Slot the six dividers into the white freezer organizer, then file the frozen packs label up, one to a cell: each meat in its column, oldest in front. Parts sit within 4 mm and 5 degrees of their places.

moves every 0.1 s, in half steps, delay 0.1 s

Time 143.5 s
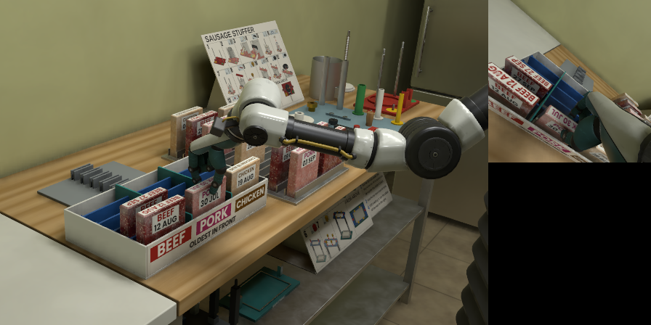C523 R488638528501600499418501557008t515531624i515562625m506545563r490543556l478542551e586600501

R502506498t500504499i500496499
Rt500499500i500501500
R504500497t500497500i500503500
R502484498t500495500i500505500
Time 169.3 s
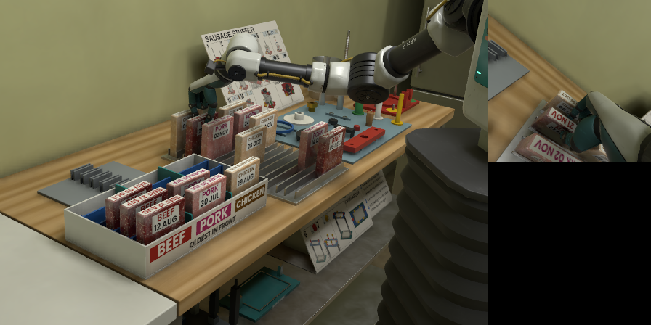C523 R480637629500600500418500557008t515529624i515561626m507543570r490540562l479539556e577593591

R502430498t501515496m500500497r500500497l500500498
R504404497m500500497r500500497l500500498
R504388497
R501386496m500500497r500501498l500501498
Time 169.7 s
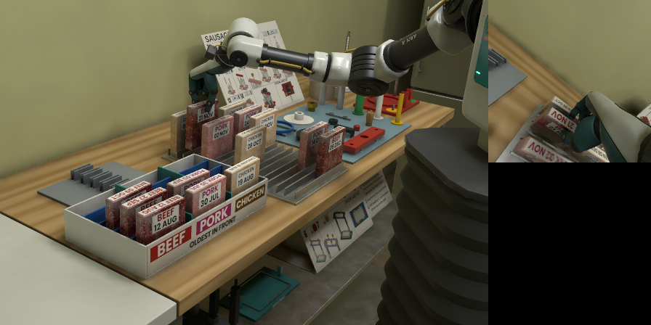C523 R480625629500600500418500557008t515530624i515561626m507543567r490540559l479539554e578589595

R498396488
R494414475
R486442449m500501498r499501499l500501499
R478466424
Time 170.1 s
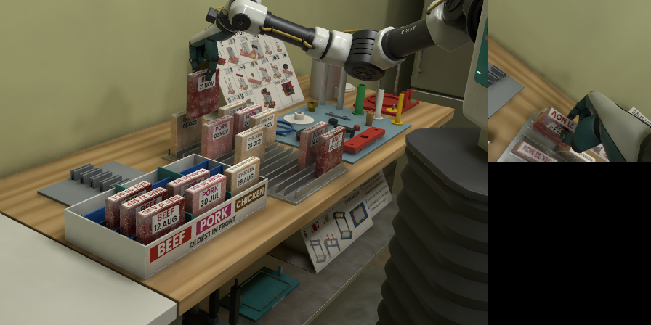C523 R479603626500600500418500557008t515530624i515561626m507544564r491541557l479540552e573582596

R471484405
R468492398r500501499l500501499
R467498392
R470498393
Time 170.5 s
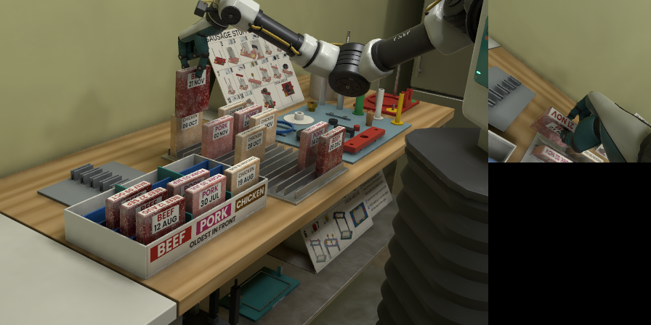C523 R472601607500600500418500557008t515530624i515561626m507545563r490542556l478541551e562592580

R470496393
R470496393500500498500
R468498394
R468498394
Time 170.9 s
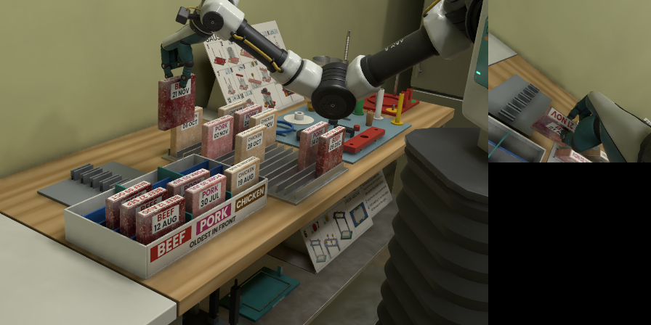C523 R465602584501600500418501557008t515530624i515561626m507545563r490542556l478542551e551596559

R470496393
R470496393
R470496393
R470496393
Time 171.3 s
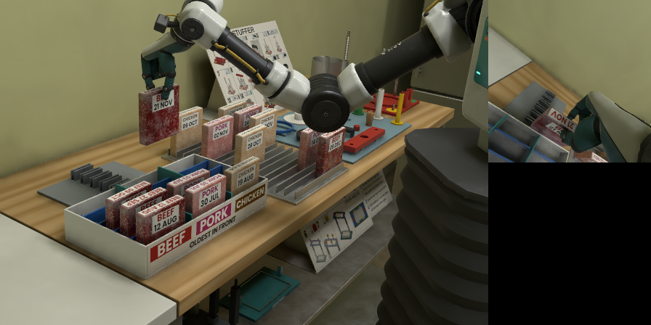C523 R457602562501600500418501557008t515530624i515561626m507545563r490542556l478542551e544595538

R470496393
R470496393498500500500
R470496395
R470496395
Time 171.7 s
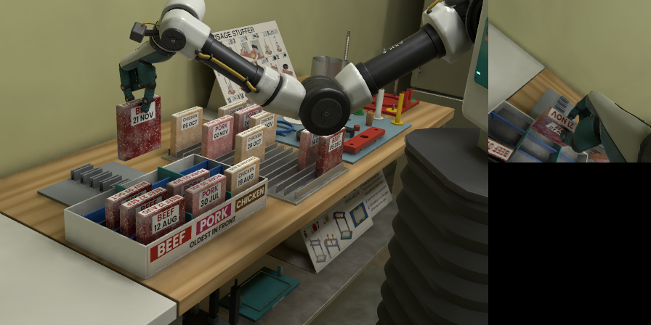C523 R450602540502600499418502557008t515530624i515561626m507545563r490542556l478542551e541589522

R474496407
R478496420
R486496446
R493496467
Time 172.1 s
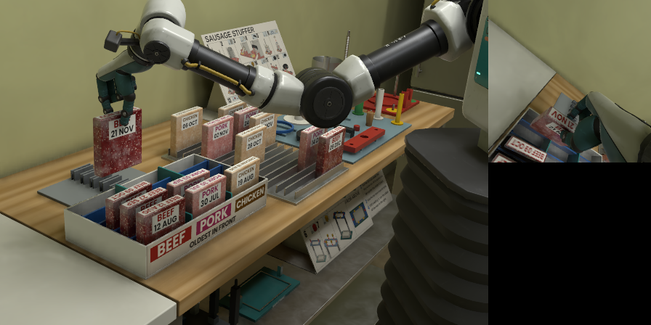C523 R444603521502600499418502557008t515530624i515561626m507545563r490542556l478542551e539581512

R498494484500500500500
hold
hold
hold
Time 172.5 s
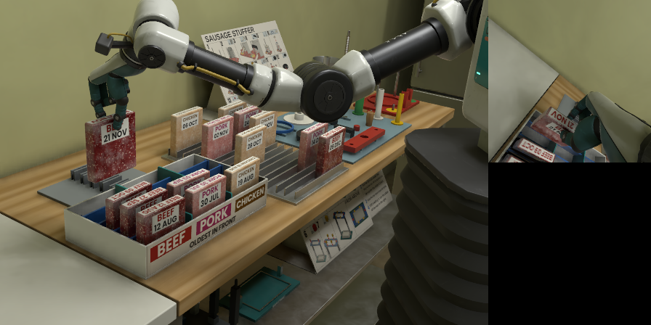C523 R443603519502600499418502557008t515530624i515561626m507545563r490542556l478542551e538580511

hold
hold
R506496499
hold
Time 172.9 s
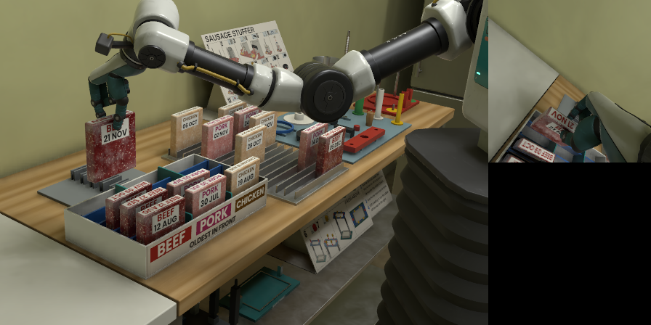C523 R443603519502600499418502557008t515530624i515561626m507545563r490542556l478542551e538580511

R504494499
hold
hold
R502512500
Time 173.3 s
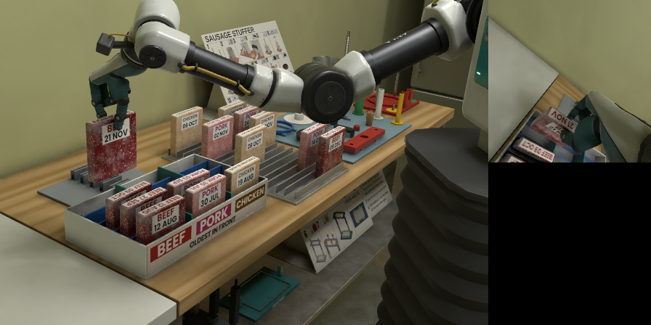C523 R443603519502600499418502557008t515530624i515561626m507545563r490542556l478542551e538581511

R502534500500502500500
R502566502
R500588500500502500500
R502604500
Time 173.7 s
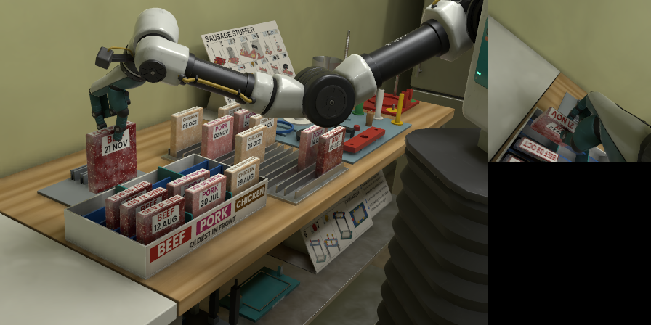C523 R443611519502600499418502558008t515530624i515561626m507545563r490542556l478542551e540583511

R502600500
R504582499
R504560497
R504538497
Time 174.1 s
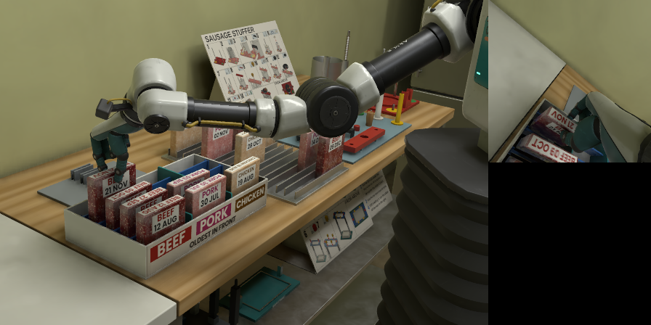C523 R443634519503600499419503558008t515530624i515561626m507545563r490542556l478542551e542588513

R502520500
R502504500
hold
R504502499
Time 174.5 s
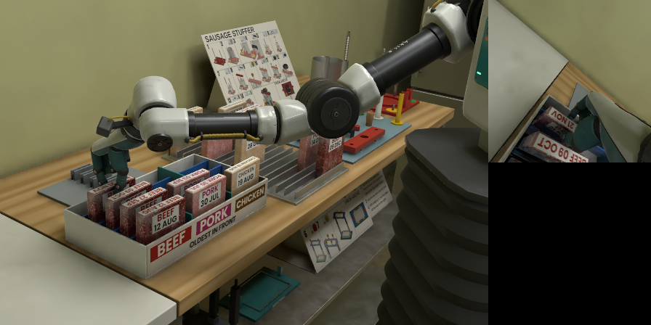C523 R442638519502600499419502558008t515530624i515561626m507545563r490542556l478542551e542588513

hold
R504502499t501511497i502489497r500501500
R504504499t500504499i500496499r500501500
Rt500499500i500501500r500499500
Rt500497500i500503500r500499500
R504500499t500495500i499505500
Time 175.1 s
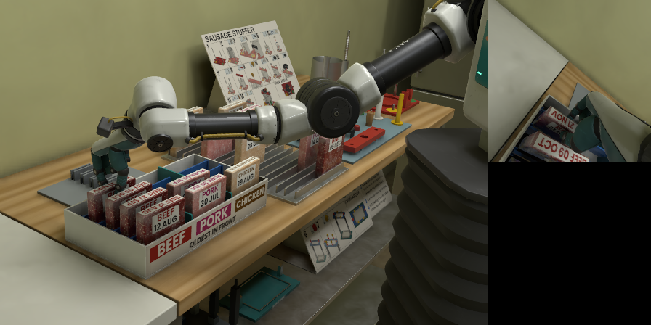C523 R442638519502600499419502558010t515528624i515562626m507545563r490543556l478542551e542588513

R504482499t500492500i500509500m500501504r500499504l500498504
R502460500t500493500i500507500m500499504l500499503
R503440504i500504500m500499508r500499507l501498506
R504436514t501500500m499499508l501499503
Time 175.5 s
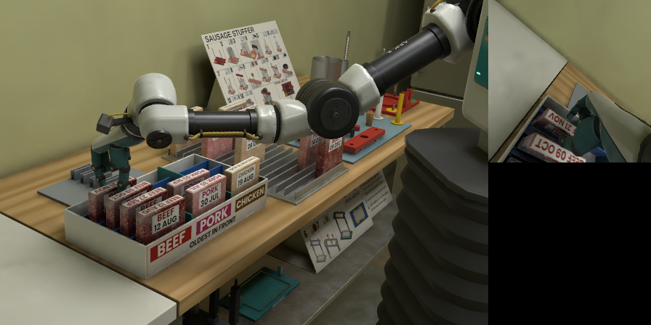C523 R442634520502600499419502558022t515521624i515571626m507544566r490541560l478540554e542588513

R510452541t500503500r500500504l500500502
R516476568i500499500m500500502l500500502
R524492591m500500501r500500502l501499502
R526498605m500500501l501499503
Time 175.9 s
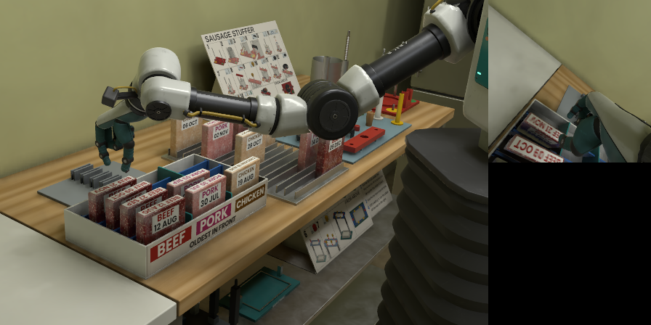C523 R445626530502600499419502558020t515523624i515571626m506543573r490541564l478539557e544593520

R527500611
R527498611r500500501
R529498611
R527498609500500502500
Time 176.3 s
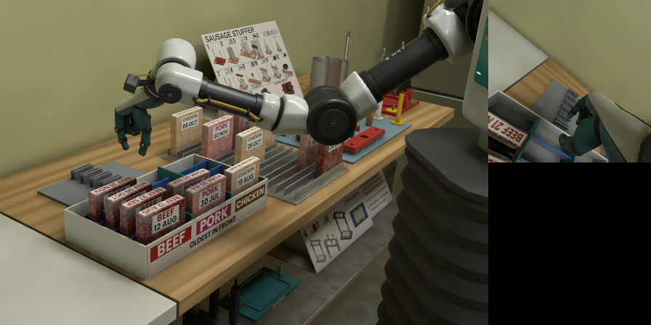C523 R450627554502600499419502558019t515523624i515571626m506543574r490540566l479539560e548599536

R527498611
R527498611
R527500611
R527498613502498502500
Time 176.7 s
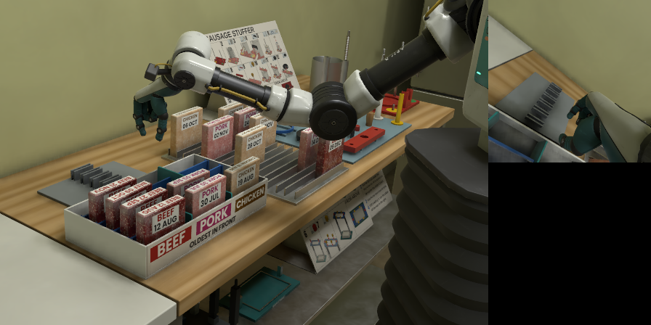C523 R455627578501600499419502558019t515523624i515571626m506543574r490540566l479539560e552600554

R529498611
R529498611
R527498611
R527498611
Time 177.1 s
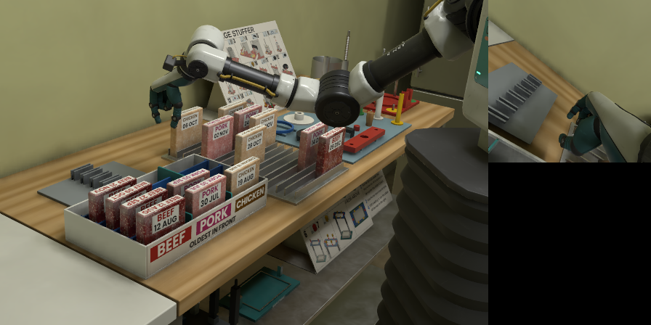C523 R461628602501600500418501557019t515523624i515571626m506543574r490540566l479539560e558597570

R527498609
R528498607
R525496599500500502500
R523496584
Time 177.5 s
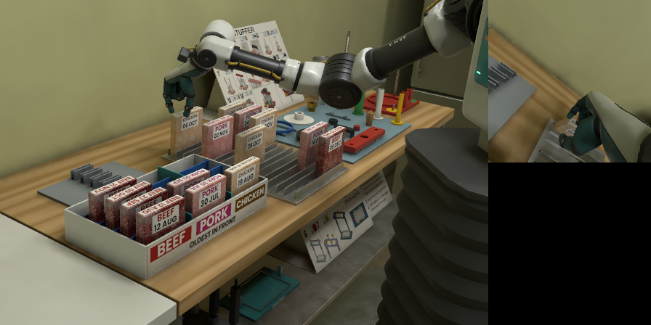C523 R467629625501600499418501557019t515523624i515571626m506543574r490540566l479539560e560590581

R517498558
R511496535
R506494515
hold
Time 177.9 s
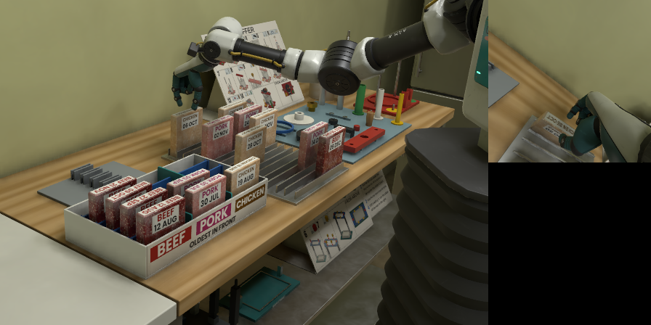C523 R469629637500600499418501557019t515523624i515571626m506543574r490540566l479539560e560586584

hold
hold
hold
R503524495t500505500i500493500
R503546495
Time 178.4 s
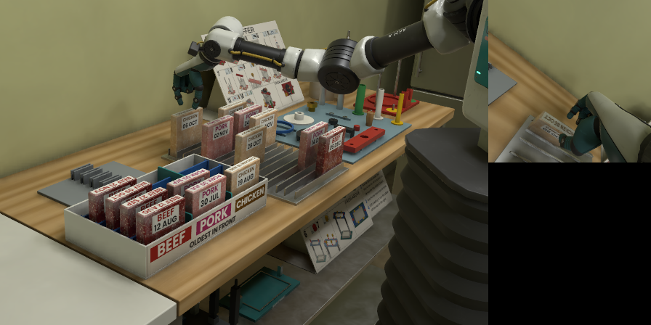C523 R469629637500600500418500557019t515523624i515570626m506543574r490540566l479539560e560586584

R503540495t500505500i500493499
R504514497t500504500i501493499
R504502497t500504500i501494500
Rt500501500i500499500
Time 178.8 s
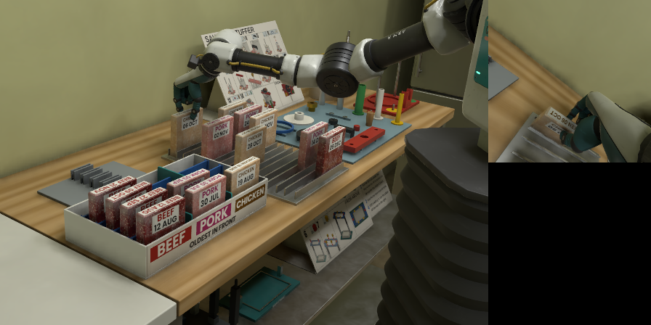C523 R469637637500600500418500557009t515528625i516562626m506543574r490540566l479539560e559587582

Rt500506498i500495498m500500499r500500499l500501499
Rt501511497i501489496m500500497r500500497l500500497
Rt501514496i502486495l501500497
Rm500500497r500500497l501500497
R504494497t501514496i502486495m500500497r500500497l501501497
R503480495m500500497
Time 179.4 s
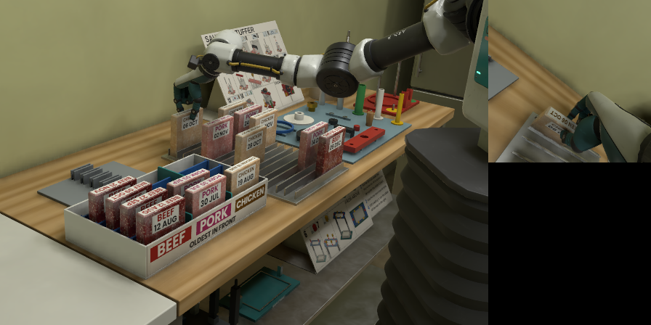C523 R469637637500600499418501557008t515529624i515561625m506544571r490540563l479539556e559587582

R504460497m500500497r500500497l500500498
R504428497m500500497r500500497l500500498
R504400497
R504382497m500500497r499501497l500501498
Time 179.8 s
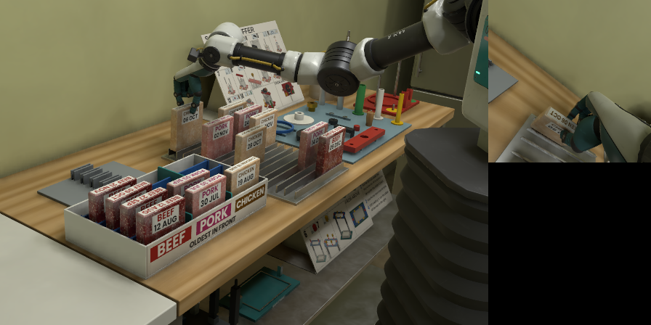C523 R469630637500600499418501557008t515529624i515561625m506544567r491540560l479540554e560586584

R503382495
R502396486
R497416470m500501498r500501499l500501499
R489446441500496500500
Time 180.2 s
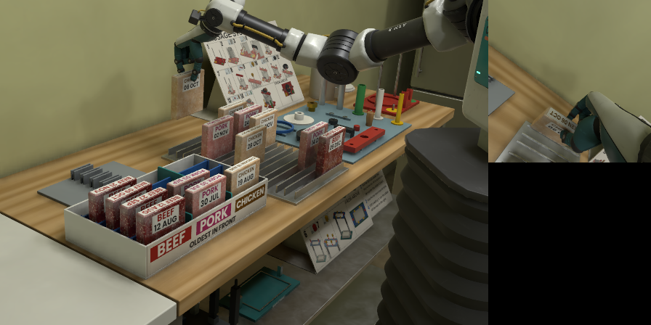C523 R469606635500600500418500557008t515529624i515561625m506544564r490541557l479541552e559580587

R483470414500494500500
R480488396500494498500r500502499
R477494388500494498500
R475496387500492500500
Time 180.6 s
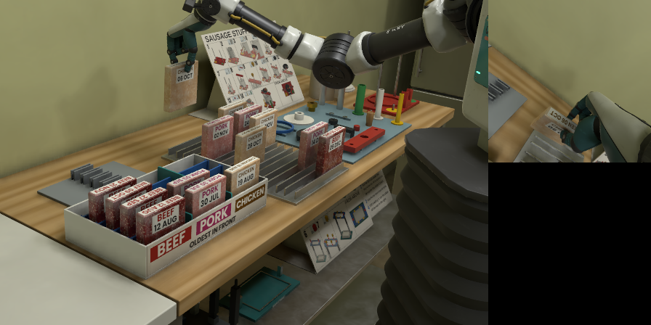C523 R465601620500600500416500555008t515529624i515561625m506545563r490542556l478541551e556584582

R477496388500492500500
R477496388498494500500
R477496388498494500500
R477496388500494498500
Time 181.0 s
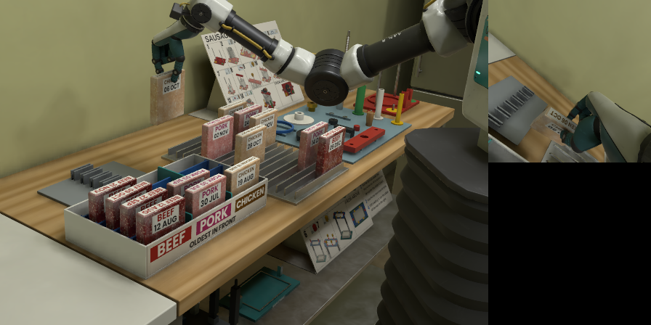C523 R459601597501600500414501551008t515529624i515561625m506545563r490543556l478541551e550589569

R477498386500492498500
R477496386500492500500
R477496386500494500500
R477496388500494500500
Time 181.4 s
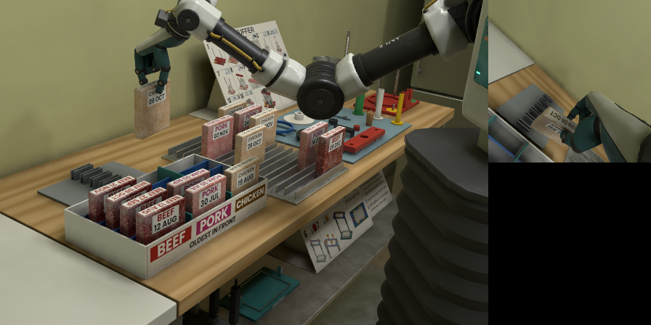C523 R454602574501600499411501546008t515529624i515561625m506545563r490543556l478541551e544592551

R477496388500494500500
R477496388500492500500
R477496388498492500500
R477496390500494500500
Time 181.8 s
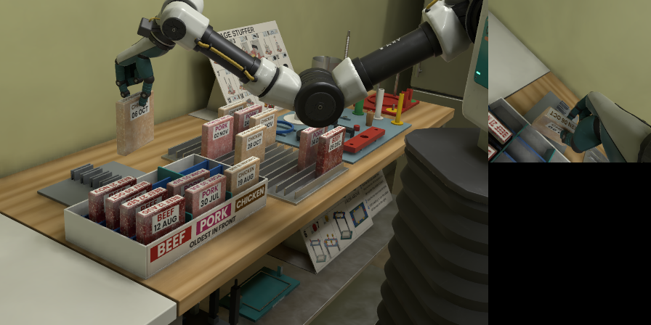C523 R447602547502600499409502541008t515529624i515561625m506545563r490543556l478541551e540589530

R477498390500494500500
R478496398500494500500
R483496416500496500500
R489494441498496500500
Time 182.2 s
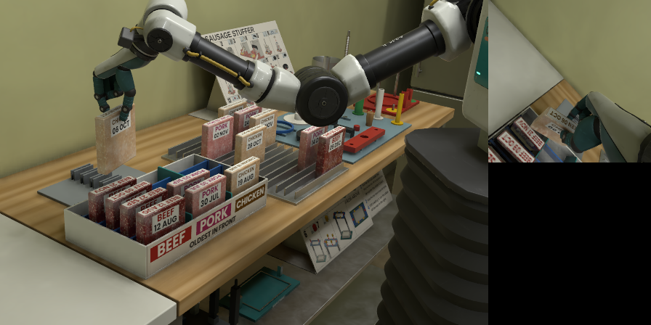C523 R442603525502600499407502537008t515529624i515561625m506545563r490543556l478541551e538582516

R497496464
R500494484
hold
hold
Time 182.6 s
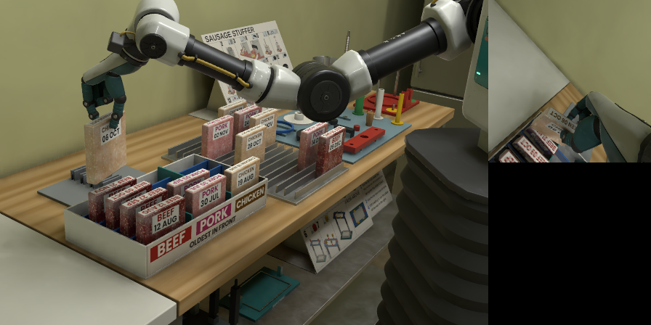C523 R440603519502600499407503536009t515529624i515561625m506545563r490543556l478541551e537581514

hold
B497500497
B486501490
B472502479
